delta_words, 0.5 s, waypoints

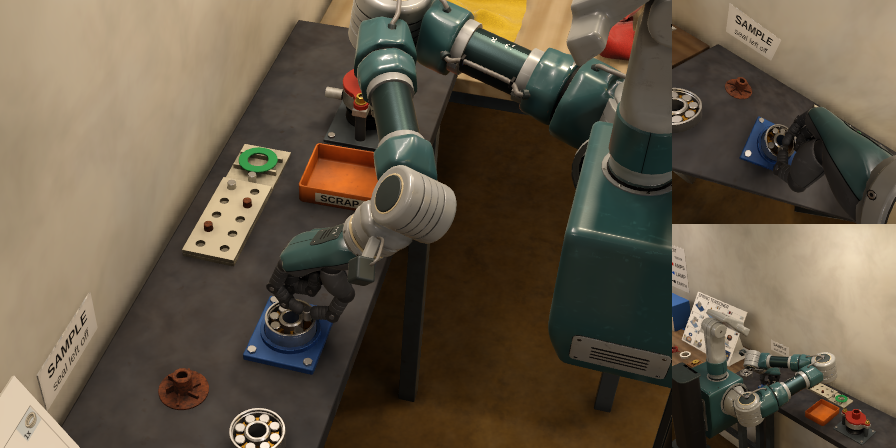R -30 982 925, -8 99 -7, -92 -5 38, 1, tips 18 34 106, 18 57 108, 7 44 65, -10 42 57, -22 41 52. Camera 1025, 0 67 74, 100 -1 0

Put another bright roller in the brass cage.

R down 11 open 1t500498500i500501500m500500500r500500500l501499500
